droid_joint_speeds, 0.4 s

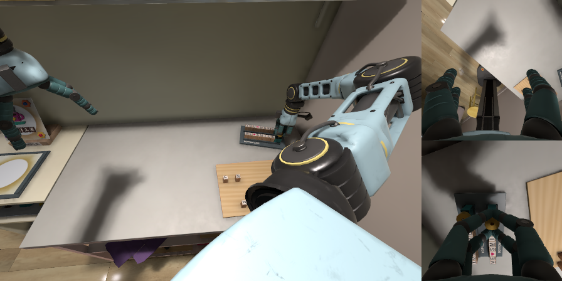R joints 45 104 -88 75 115 -53 -159, 229 -683 883, 0 0 -100, -53 85 0, 0, tips 19 -4 131, 19 7 131, -19 6 131, -19 -6 131. L joints 122 -4 -107 48 -54 98 -40, 513 -31 1225, 0 0 -100, 0 -100 0, 112, tips 19 66 131, 19 -66 131, -19 -66 131, -19 66 131. Torso joints 760. Base. Camera 106 -61 1457, 44 -48 -76, -74 -68 0

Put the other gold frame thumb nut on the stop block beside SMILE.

[-0.01, -0.04, -0.04, -0.03, 0.02, 0.04, -0.01, 1.00, 0.000, 0.000, 0.000, 0.000, 0.000, 0.000, 0.000, 0.000, 0.000, 0.000, 0.000, 0.000, 0.00, 0.00, 0.00, 0.00, 0.00, 0.00, 0.00, 0.00, 0.000, 0.000, 0.000, 0.000, 0.000, 0.000, 0.000, 0.000, 0.000, 0.000, 0.000, 0.000, 0.000, 0.000, 0.000, 0.000]
